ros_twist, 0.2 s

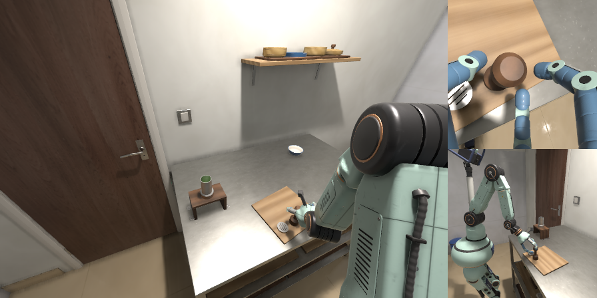R 394 -252 109, 59 -40 -70, -55 -83 1, 49, tips 0 -51 146, 20 11 146, -20 12 147. Base. Camera 56 189 733, 81 -20 -55, -24 -97 0

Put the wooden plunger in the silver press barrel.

twist: {linear: {x: 0.000, y: 0.000, z: 0.000}, angular: {x: 0.00, y: 0.00, z: 0.00}}
gripper: {position: 0.039}
thumb: {thumb_x: 0.000, thumb_y: 0.026, thumb_z: 0.000}
index: {index_x: -0.020, index_y: -0.009, index_z: 0.000}
middle: {middle_x: 0.019, middle_y: -0.010, middle_z: 0.000}
cmd_vel: {linear: {x: 0.000, y: 0.000}, angular: {z: 0.00}}
